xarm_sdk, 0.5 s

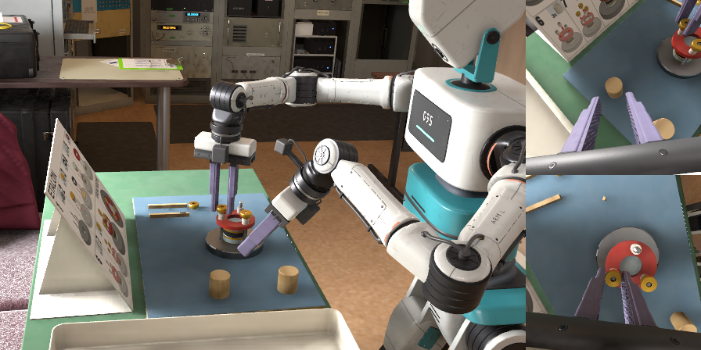R 543 -138 114, 0 0 -100, -92 39 0, 26. L 509 105 151, 47 -33 -82, -57 -82 0, 41. Base. Camera 689 1236 766, -16 -91 -38, -99 14 7
right.set_servo_cartesian([543.3, -137.6, 113.8, -179.9, -0.1, -113.2])
right.set_gripper_position(173)
left.set_servo_cartesian([508.6, 104.6, 151.0, 179.8, -35.3, -34.5])
left.set_gripper_position(272)
base.move(0.0, 0.0, 0.0)

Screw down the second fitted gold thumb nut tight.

right.set_servo_cartesian([543.4, -137.7, 113.9, -179.9, -0.1, -91.3])
right.set_gripper_position(232)
left.set_servo_cartesian([508.7, 104.7, 151.0, 179.7, -35.3, -34.5])
base.move(0.1, 0.1, 0.0)
